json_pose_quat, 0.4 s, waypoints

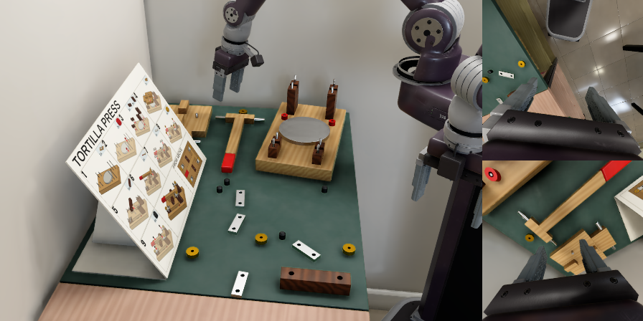R 184 -668 982, 7 -16 -98, 99 12 6, 64. L 350 14 1056, 0 0 -100, 0 100 0, 94. Base. Camera 1078 224 1602, -60 -57 -56, -68 73 -1
{"right": {"position": [0.184, -0.668, 0.982], "rotation": [0.080, 0.661, 0.745, -0.034], "gripper": 0.064}, "left": {"position": [0.350, 0.014, 1.056], "rotation": [0.000, 0.000, 1.000, 0.000], "gripper": 0.094}, "base": [0.000, 0.000, 0.000]}

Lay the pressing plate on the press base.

{"right": {"position": [0.276, -0.756, 0.940], "rotation": [0.121, 0.445, 0.885, -0.057]}, "base": [0.000, 0.000, 0.001]}
